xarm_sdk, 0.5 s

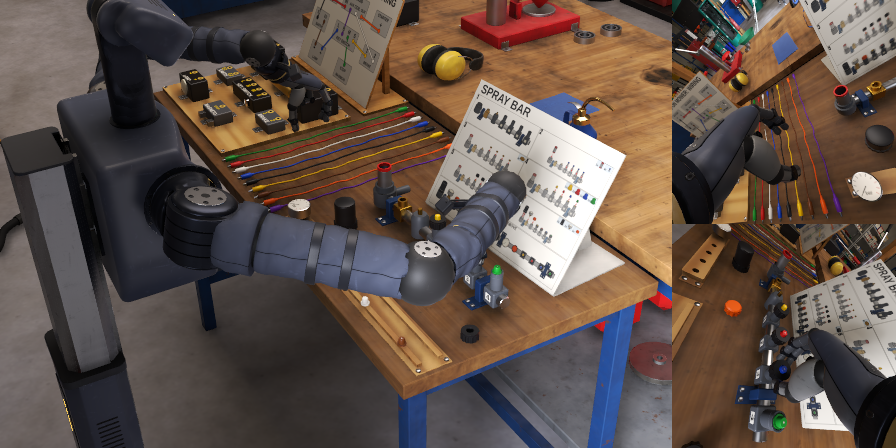R 618 -148 953, 0 0 -100, 33 94 0, 27, tips 15 25 124, 24 67 125, 6 66 125, -9 40 64, -21 39 58. L 497 327 1062, 0 0 -100, -98 -18 0, 60, tips 15 -9 124, 24 -84 125, 6 -85 126, -10 -40 66, -21 -39 60. Base. Camera -232 -1348 1985, 35 76 -55, 89 -45 -5
right.set_servo_cartesian([618.2, -147.7, 952.5, -179.8, 0.1, 160.7])
right.set_gripper_position(235)
right.move_thumb(14.6, 25.0, 124.2)
right.move_index(23.6, 67.2, 125.5)
right.move_middle(6.1, 66.0, 125.1)
right.move_ring(-9.5, 40.1, 63.8)
right.move_little(-21.1, 39.4, 57.7)
left.set_servo_cartesian([496.6, 327.3, 1061.6, -179.9, -0.1, -79.5])
left.set_gripper_position(534)
left.move_thumb(14.7, -9.0, 124.4)
left.move_index(23.9, -84.0, 125.4)
left.move_middle(5.9, -84.6, 125.5)
left.move_ring(-10.3, -40.2, 66.2)
left.move_little(-21.2, -39.5, 59.8)
base.move(0.0, 0.0, 0.0)

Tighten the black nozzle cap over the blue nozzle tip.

right.set_servo_cartesian([618.2, -147.8, 952.2, -179.7, 0.0, 136.2])
right.set_gripper_position(102)
right.move_thumb(16.5, 42.4, 119.8)
right.move_index(22.7, 58.8, 123.6)
right.move_middle(6.0, 58.6, 122.6)
right.move_ring(-9.4, 40.0, 59.5)
right.move_little(-20.8, 39.4, 54.2)
left.set_servo_cartesian([496.2, 327.2, 1061.9, -179.8, -0.1, -79.5])
left.set_gripper_position(532)
left.move_index(23.9, -84.2, 125.4)
left.move_middle(5.9, -84.7, 125.5)
left.move_ring(-10.3, -40.2, 66.1)
left.move_little(-21.7, -39.3, 59.2)
base.move(-0.2, 0.0, 0.0)
